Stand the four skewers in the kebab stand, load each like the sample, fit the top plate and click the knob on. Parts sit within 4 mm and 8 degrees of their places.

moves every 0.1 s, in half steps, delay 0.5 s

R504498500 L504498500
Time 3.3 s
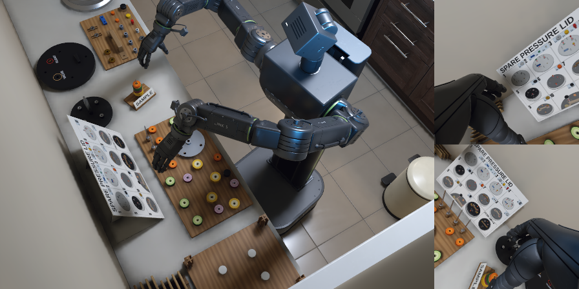C562 R450800497500600500424500435081t513490603i518589604m503590605r489590602l476588586e509789565 L467794395500600500576500565080t513510603i518411604m503410605r489410602l476412586e555739380

hold
Ri501500500r500491501l500498501
Rm501500500r500464495l502480506
Ri502500500m502500500r502446473l505455497
Rr502457456l506449473
Rl503468461
Rl502490471
Rl500500486
Rr500500496l501500495
Rr500501497l500501498 B499498502
Rr500501497l500500499 B495491508
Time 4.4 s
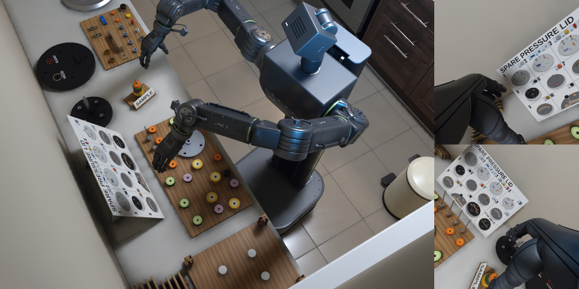C562 R450800497500600500424500435081t513490603i520589604m505590605r491534569l482535573e509789565 L467794395500600500576500565080t513510603i518411604m503410605r489410602l476412586e555739380

B490482517
B486472525
B482464532
B479457539
B476451545
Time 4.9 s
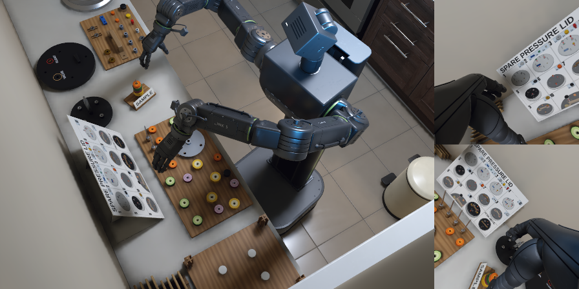C562 R450800497500600500424500435081t513489603i520589604m505590605r491534557l482533551e508789565 L467794394500600500576500565080t513510603i518411604m503410605r489410602l476412586e555739381

B474445549
B472441553
B471439555
B470439555
B471440554
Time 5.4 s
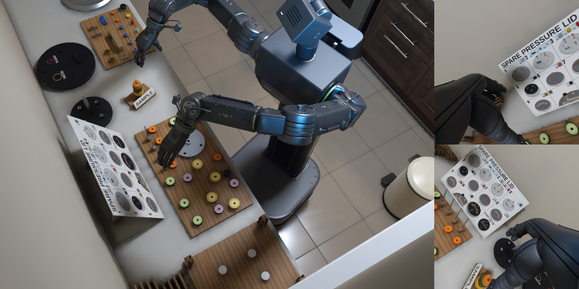C562 R442800500500600500432500427081t513489603i520589604m505590605r491534556l482533550e491789576 L471794401500600500568500573080t513510603i518411604m503410605r489410602l476412586e560739399

B472442552
B474446549
B476451544
B480458539
B483465532
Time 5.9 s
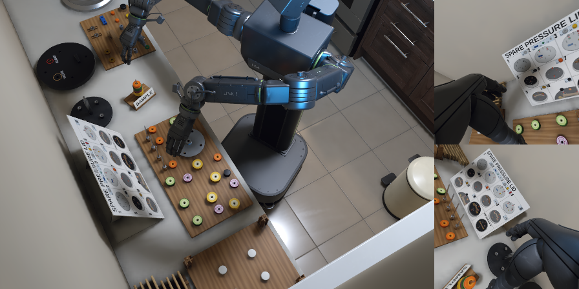C562 R428800504500600500447500415081t513489603i520589604m505590605r491534556l482533550e460789587 L475794412500600500553500585080t513510603i518411604m503410605r489410602l476412586e563739428

B487474524
B491483516
B495492508
hold
hold
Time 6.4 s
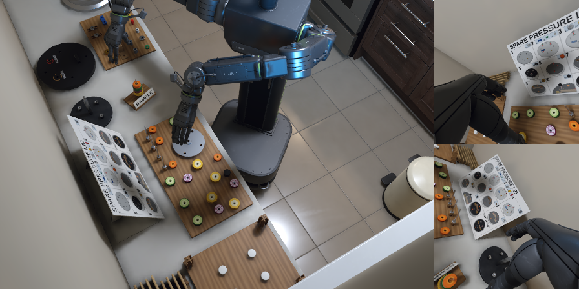C562 R415800505500600500462500408081t513489603i520589604m505590605r491534556l482533550e435789592 L477794422500600500538500592080t513510603i518411604m503410605r489410602l476412586e562739450

hold
hold
hold
hold
hold
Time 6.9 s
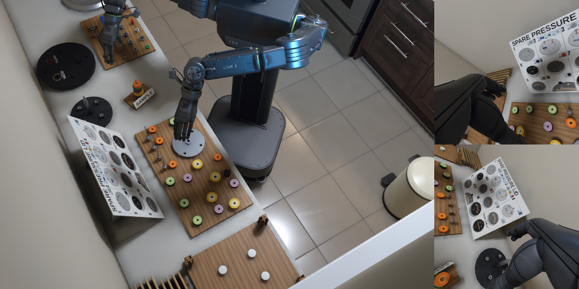C562 R413800505500600500466500406081t513489603i520589604m505590605r491534556l482533550e431789592 L478794424500600500535500594080t513510603i518411604m503410605r489410602l476412586e562739454

hold
hold
R502500500
R504504496498500498500
R505510490498502494500e495510492
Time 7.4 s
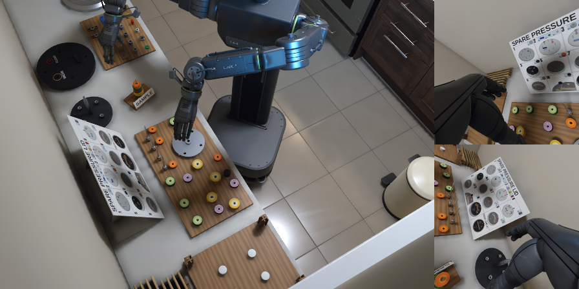C562 R413800505500600500466500406081t513489603i520589604m505590605r491534556l482533550e431789593 L477794424500600500535500594080t513510603i518411604m503410605r489410602l476412586e561739454

R509516481495502492500e493516484
R510522473493504490500e493522482
R514528465493504488500e490526479
R517532457491504485500e488526471
R522536448491504483500e486530467
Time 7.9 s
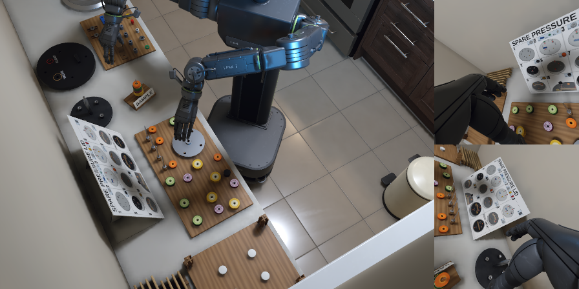C562 R413800504501600500466500406081t513489603i520589604m505590605r491534556l482533550e431789592 L478794424500600500535500594080t513510603i518411604m503410605r489410602l476412586e561739454

R526538440491502483500e483530459
R531538434491502483500e483532455
R537538427491502483500e480528449
R545538423491502483500e480526445
R548538418491502483500e480522443
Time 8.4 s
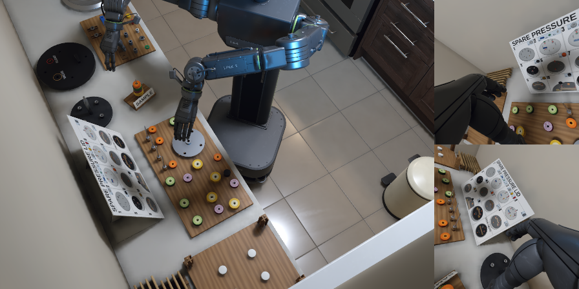C562 R415805498508600496463499407081t513489603i520589604m505590605r491534556l482533550e429794588 L478794424500600500535500594080t513510603i518411604m503410605r489410602l476412586e561739454

R552536418493500484500e480518439
R556534418493500486500e480510439
R556534420495500488500e480506437
R557532424495502490500e481502437
R553530430497502492500e482494441
